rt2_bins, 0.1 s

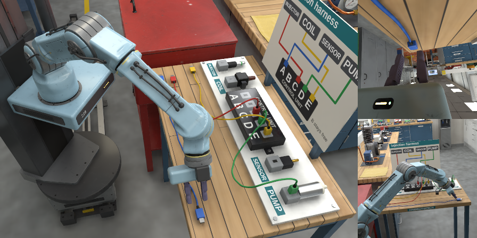R 721 -307 46, 30 -48 -82, 85 52 0, 29. Base. Camera 785 -686 744, -22 64 -73, 95 33 1

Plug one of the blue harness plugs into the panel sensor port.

0 130 126 126 128 128 128 152 128 128 128
